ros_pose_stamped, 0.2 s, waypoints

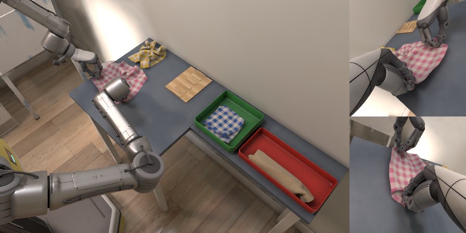R 579 59 14, -5 7 -100, 52 85 3, 0, tips 19 49 131, 24 58 134, 7 59 133, -11 58 132. L 574 236 46, -1 -10 -100, -83 56 -5, 0, tips 18 -45 134, 28 -58 136, 7 -56 135, -11 -51 131. Base. Camera 293 -709 968, 34 45 -83, 73 -68 -7
right_pose: {position: {x: 0.5788, y: 0.0586, z: 0.0144}, orientation: {x: -0.270, y: -0.962, z: -0.026, w: 0.031}}
right_gripper: {position: 0.0000}
right_thumb: {thumb_x: 0.0185, thumb_y: 0.0491, thumb_z: 0.1314}
right_index: {index_x: 0.0243, index_y: 0.0585, index_z: 0.1344}
right_middle: {middle_x: 0.0066, middle_y: 0.0592, middle_z: 0.1332}
right_ring: {ring_x: -0.0110, ring_y: 0.0575, ring_z: 0.1316}
left_pose: {position: {x: 0.5744, y: 0.2358, z: 0.0455}, orientation: {x: 0.466, y: -0.884, z: 0.041, w: 0.026}}
left_gripper: {position: 0.0000}
left_thumb: {thumb_x: 0.0177, thumb_y: -0.0452, thumb_z: 0.1336}
left_index: {index_x: 0.0276, index_y: -0.0575, index_z: 0.1357}
left_middle: {middle_x: 0.0068, middle_y: -0.0564, middle_z: 0.1353}
left_ring: {ring_x: -0.0113, ring_y: -0.0514, ring_z: 0.1313}
base: {forward: 0.0000, left: 0.0000, turn_left: 0.000}

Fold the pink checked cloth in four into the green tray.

right_pose: {position: {x: 0.5789, y: 0.0573, z: 0.0144}, orientation: {x: -0.274, y: -0.961, z: -0.022, w: 0.036}}
right_thumb: {thumb_x: 0.0194, thumb_y: 0.0644, thumb_z: 0.1245}
right_index: {index_x: 0.0231, index_y: 0.0483, index_z: 0.1302}
right_middle: {middle_x: 0.0057, middle_y: 0.0559, middle_z: 0.1321}
right_ring: {ring_x: -0.0110, ring_y: 0.0567, ring_z: 0.1316}
left_pose: {position: {x: 0.5736, y: 0.2341, z: 0.0485}, orientation: {x: 0.474, y: -0.879, z: 0.041, w: 0.027}}
left_gripper: {position: 0.0001}
left_thumb: {thumb_x: 0.0197, thumb_y: -0.0680, thumb_z: 0.1235}
left_index: {index_x: 0.0223, index_y: -0.0424, index_z: 0.1289}
left_middle: {middle_x: 0.0058, middle_y: -0.0488, middle_z: 0.1320}
left_ring: {ring_x: -0.0113, ring_y: -0.0513, ring_z: 0.1313}
base: {forward: 0.0000, left: -0.0002, turn_left: 0.000}
